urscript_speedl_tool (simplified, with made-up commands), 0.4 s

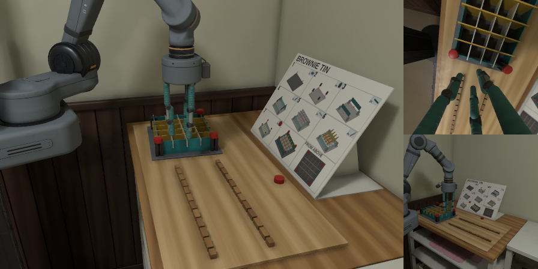R -54 362 843, -2 100 0, 34 1 94, 42. Base. Camera 470, 0 41 91, 100 0 0

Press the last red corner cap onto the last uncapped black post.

speedl(in_tool([-0.238, -0.015, -0.003, 0.01, 0.00, 0.08]), a=5)
rq_move(172)
set_base([0.000, 0.000, 0.000])
